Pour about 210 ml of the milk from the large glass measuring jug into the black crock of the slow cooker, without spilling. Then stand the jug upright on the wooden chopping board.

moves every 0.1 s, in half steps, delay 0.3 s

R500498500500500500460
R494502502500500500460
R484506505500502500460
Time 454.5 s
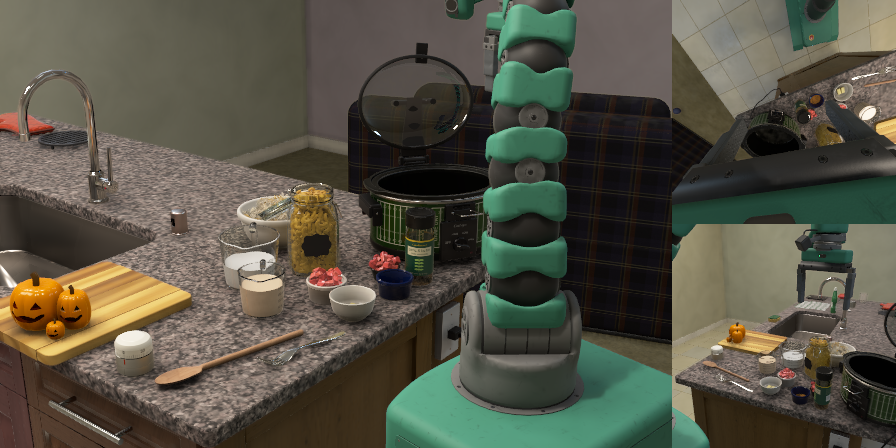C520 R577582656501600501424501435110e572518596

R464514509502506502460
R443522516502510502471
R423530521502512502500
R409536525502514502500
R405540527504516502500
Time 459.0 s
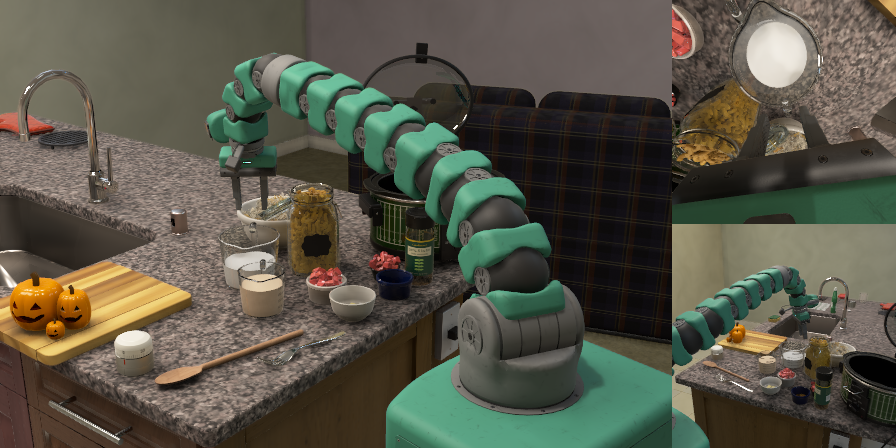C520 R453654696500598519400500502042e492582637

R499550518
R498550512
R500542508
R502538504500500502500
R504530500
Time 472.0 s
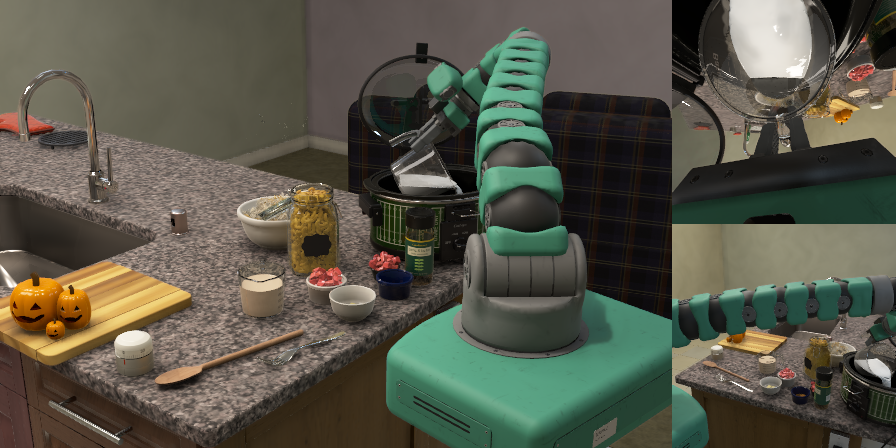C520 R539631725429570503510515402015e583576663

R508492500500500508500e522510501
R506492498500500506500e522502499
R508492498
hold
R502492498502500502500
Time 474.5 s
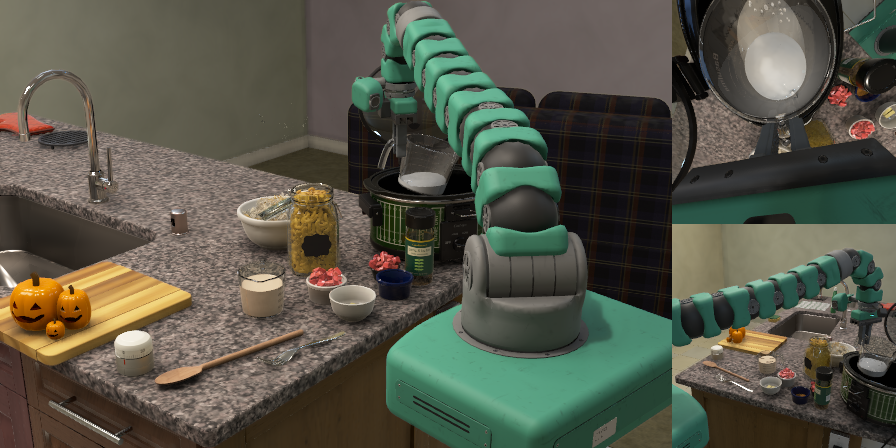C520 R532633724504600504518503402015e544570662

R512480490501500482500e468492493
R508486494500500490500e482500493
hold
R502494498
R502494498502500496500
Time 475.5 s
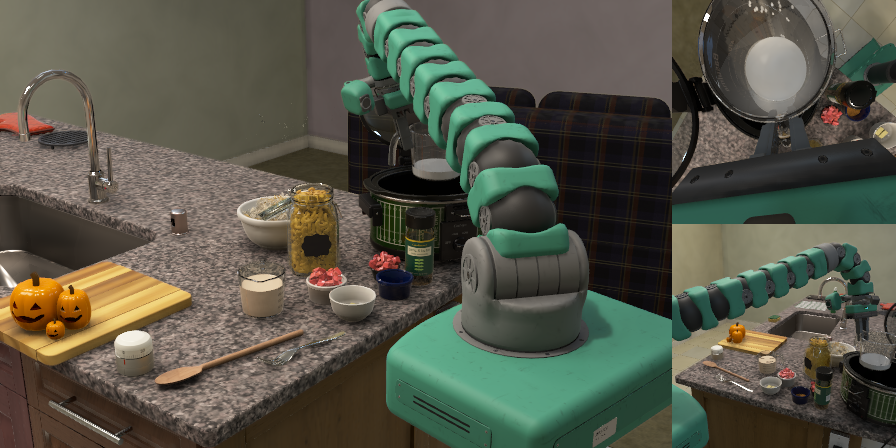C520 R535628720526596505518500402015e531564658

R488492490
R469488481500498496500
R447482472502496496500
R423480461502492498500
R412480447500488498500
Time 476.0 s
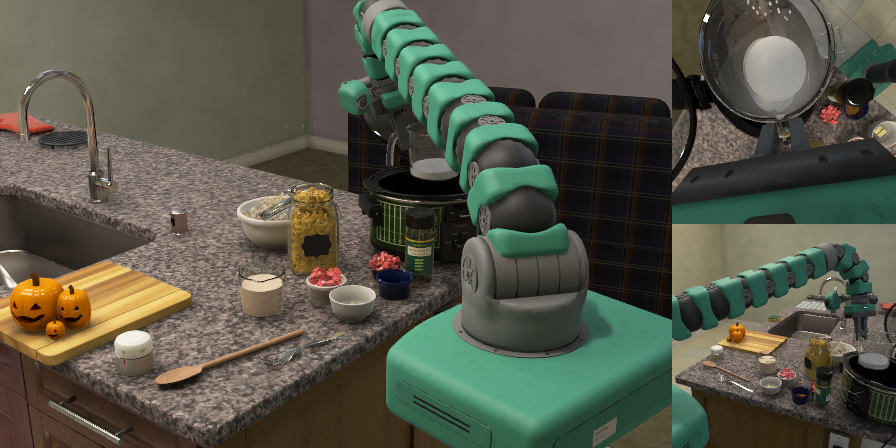C520 R532628719527596504518499402015e529563657

R408482443500482498500
R404484439500476496500
R408486435500472496500
R408484437500468498500
R412488433500468498500
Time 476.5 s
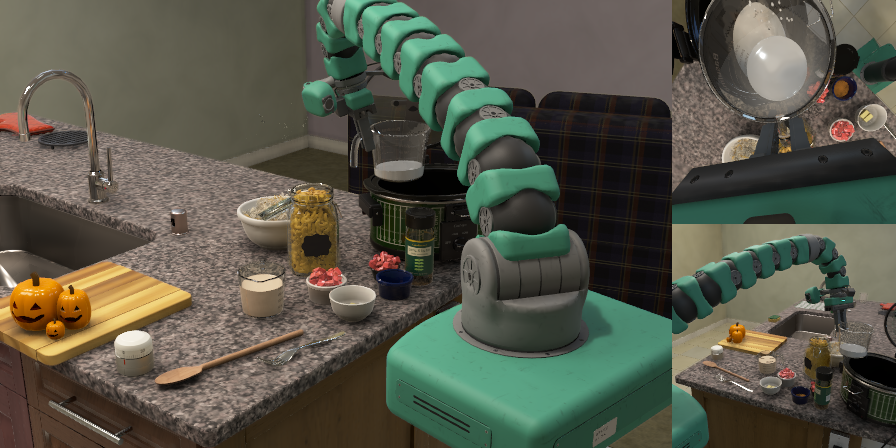C520 R512626708526596508529500404015e518554648

R410486437500466498500
R410490433500466496500
R408490435500464498500
R410492435500464498500
R412492433502464498500
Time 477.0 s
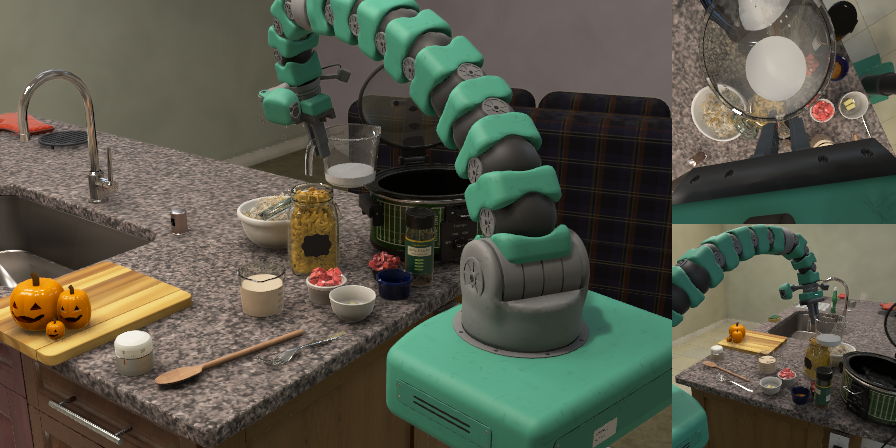C520 R487624691523596515556500417015e504544632

R410496435502464498500
R410496437502464498500
R408500437500462498500
R410502439500462498500
R412504439502462498500
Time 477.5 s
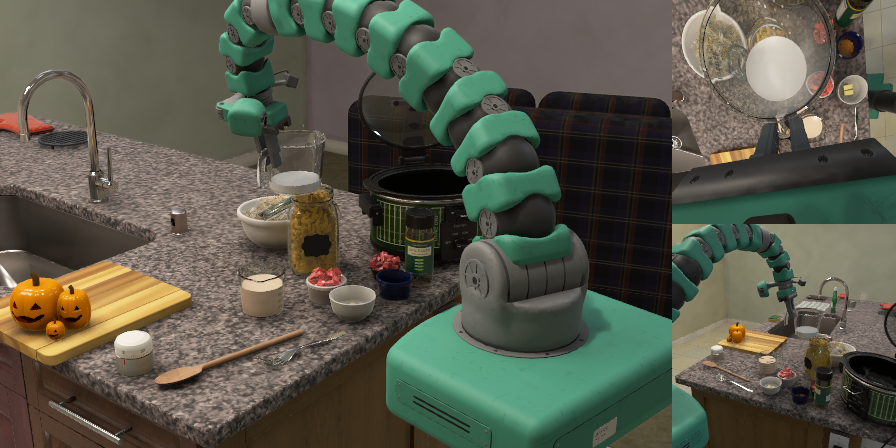C520 R463625674516596521581500441015e491541617

R412506439502462498500
R412512443502462500500
R414516447502462500500
R414522447502462500500
R414528449504462500500
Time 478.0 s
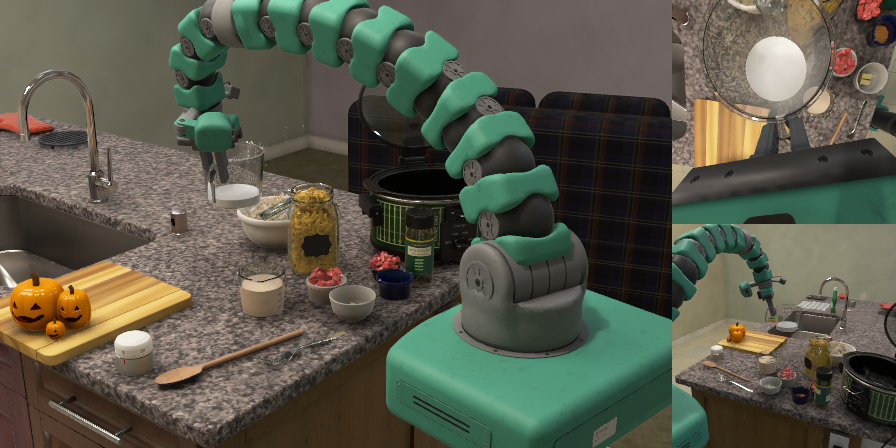C520 R439627658509596525596499473015e479543605

R418538455504466500500
R422552457502470500500
R427568462502476500500
R437578470504482502500
R453584478504488502500
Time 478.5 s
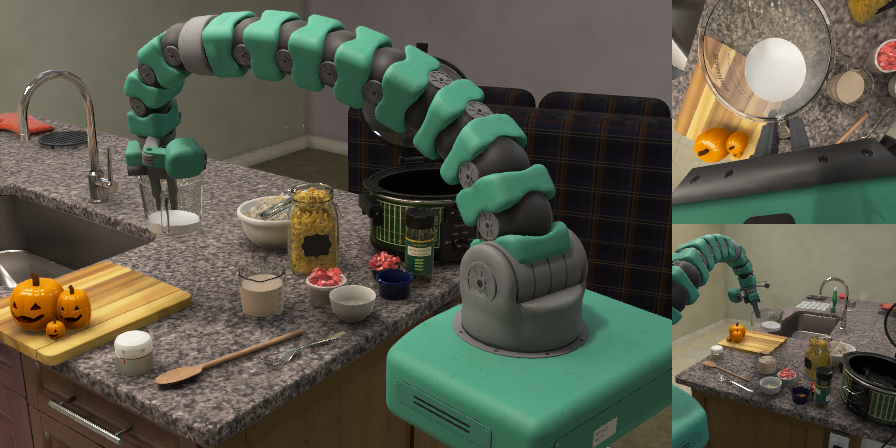C520 R415639644500597526600498509015e466556598

R470576487502494502500
R486566492
R494550498
R500534500
R504520502
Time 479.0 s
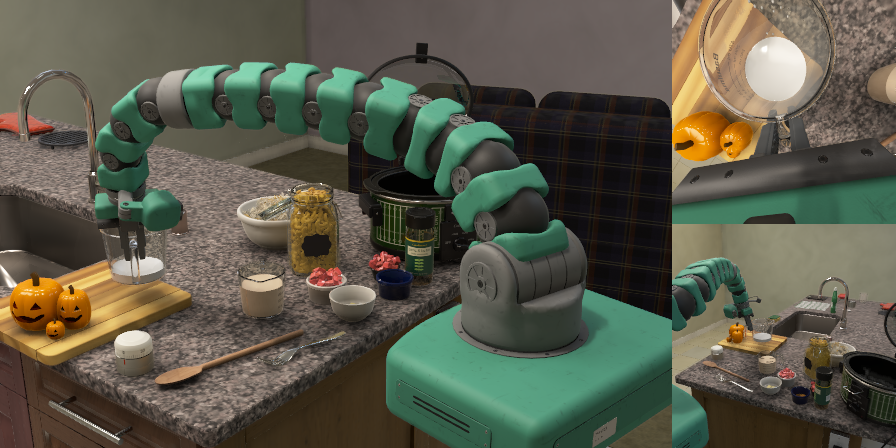C520 R403659638497597525598499519015e459573599

R504510502
R504502500
R502498500504500502500
hold
hold
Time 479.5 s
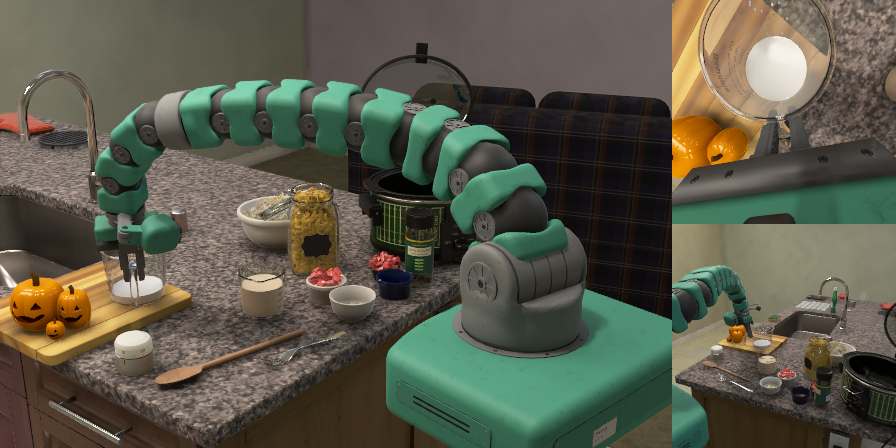C520 R403668638496597526598499518015e458580600

R500500500502500502527
hold
hold
hold
hold
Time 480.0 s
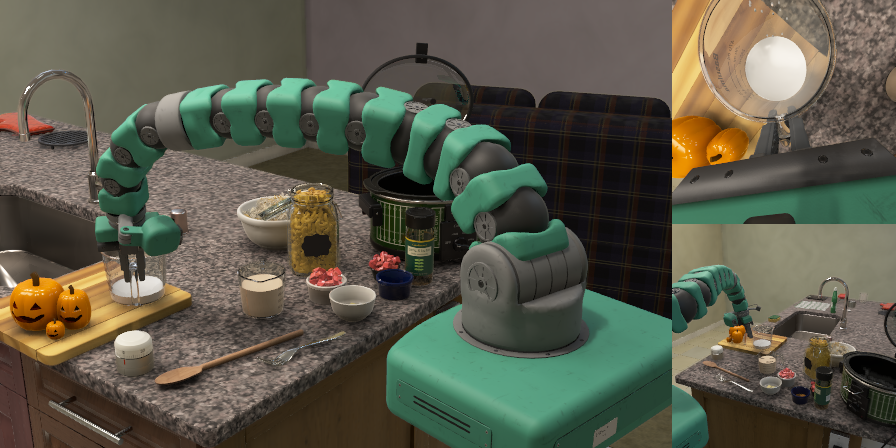C520 R403668638496596526598499519029e458580600

hold
R502490496
R504478490
R505460482
R505446476
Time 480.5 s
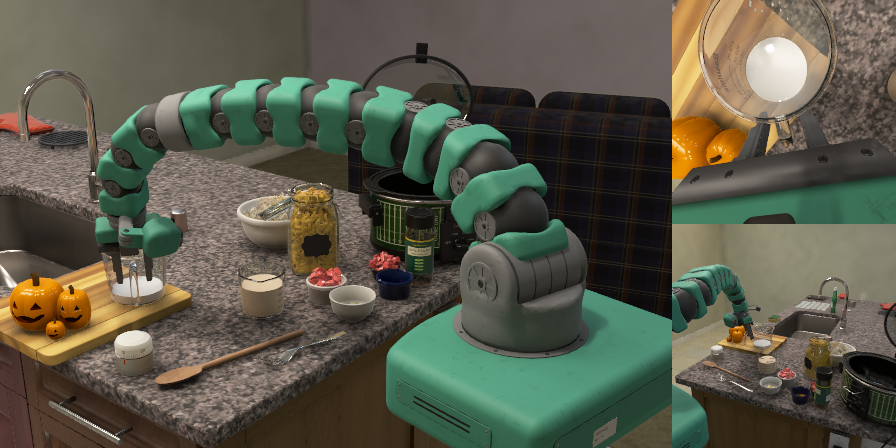C520 R403668638495596527598500519042e458579599

R505432472
R507428470
R507444476
R503464484
R500482494
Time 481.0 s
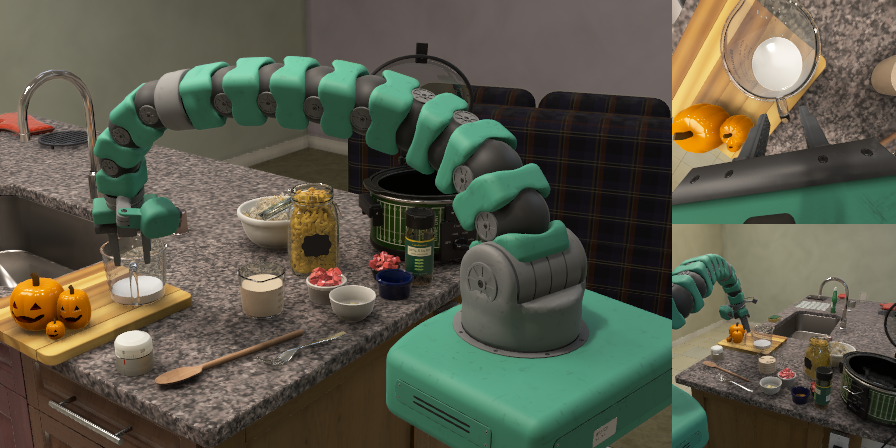C520 R404656633495596527598500519042e459570594

R500492496
hold
hold
hold
hold
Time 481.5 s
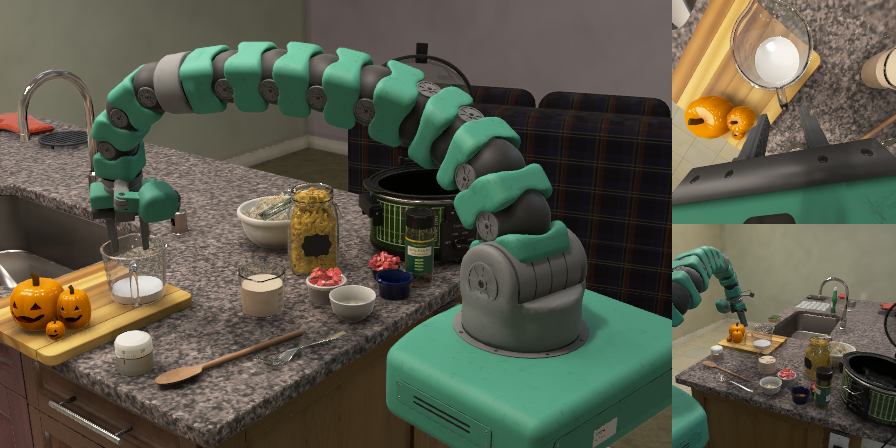C520 R404649630495596527598500519042e460564591

hold
hold
hold
hold
hold
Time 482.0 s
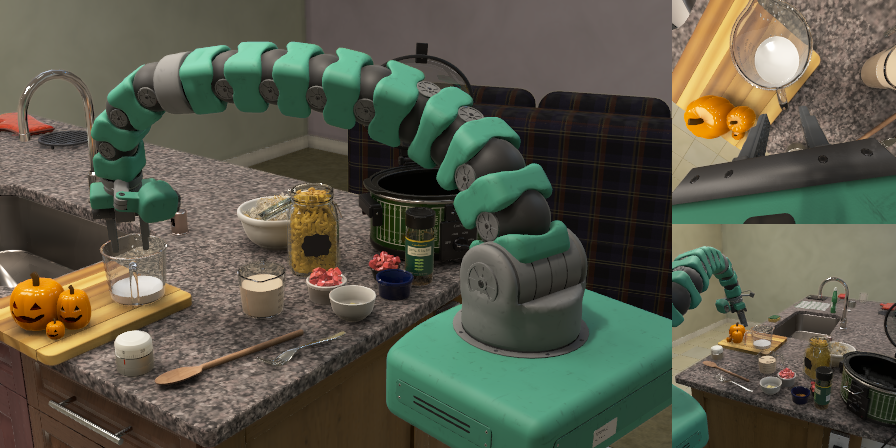C520 R404649630495596527598500519042e460564591

hold
hold
hold
hold
hold
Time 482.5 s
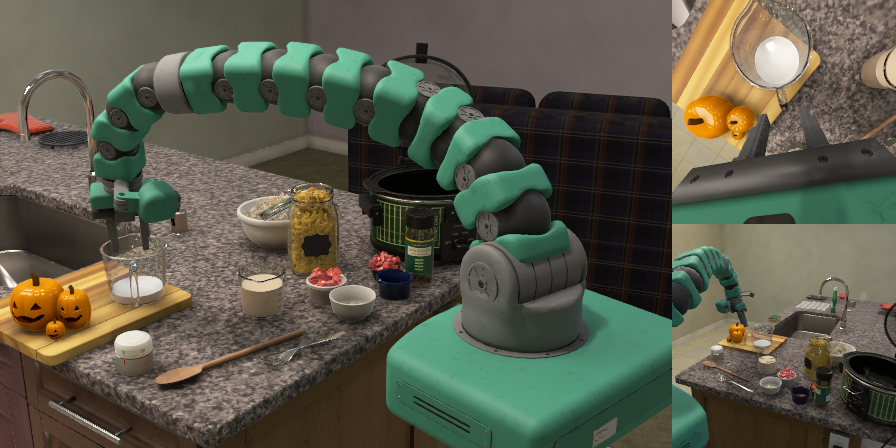C520 R404649630495596527598500519042e460564591

hold
hold
